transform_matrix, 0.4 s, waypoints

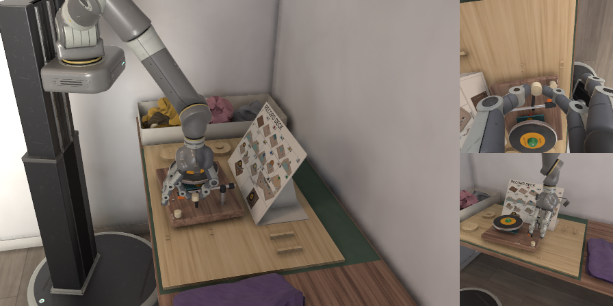R 465 -271 165, 1 -1 -100, -99 -14 -1, 18, tips 0 -22 175, 30 94 176, 0 19 178, -30 96 176. Base. Camera 602 -1379 959, -3 87 -50, 100 5 3
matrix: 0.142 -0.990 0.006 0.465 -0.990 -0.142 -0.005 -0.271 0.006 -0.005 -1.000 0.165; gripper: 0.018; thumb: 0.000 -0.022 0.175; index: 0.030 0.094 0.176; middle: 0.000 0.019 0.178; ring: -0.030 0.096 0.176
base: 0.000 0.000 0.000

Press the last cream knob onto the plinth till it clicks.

matrix: 0.249 -0.968 -0.009 0.396 -0.968 -0.249 0.000 -0.191 -0.003 0.009 -1.000 0.157; gripper: 0.003; thumb: 0.000 -0.010 0.171; middle: 0.000 0.002 0.171; ring: -0.030 0.095 0.176
